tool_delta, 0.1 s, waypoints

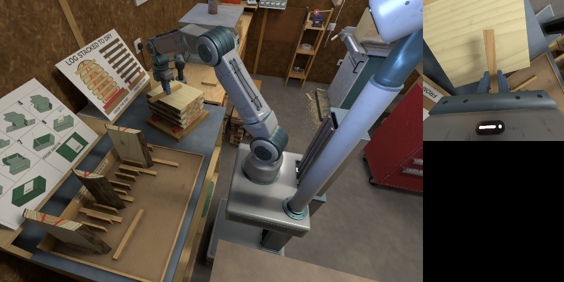R -213 589 884, 5 100 0, 69 -4 -72, 17. Base. Camera 844, 1 73 68, 100 -2 0

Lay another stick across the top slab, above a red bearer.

R523450500501500499483 B500500501
